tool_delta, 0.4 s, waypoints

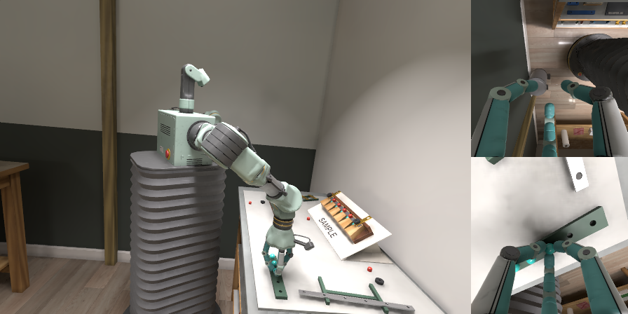R 178 510 730, 0 100 0, -88 0 -48, 14, tips 0 -15 146, 13 8 146, -12 7 147. L -126 349 1651, 0 100 0, 51 0 -86, 44, tips 0 30 147, 25 -15 146, -26 -15 147. Base. Camera 547, 2 21 98, 100 -9 0

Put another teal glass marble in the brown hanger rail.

R500500486500500500487t500506498i491495496m508496496 L500500500500500500501t500500499i500500500m500500500 B500500500
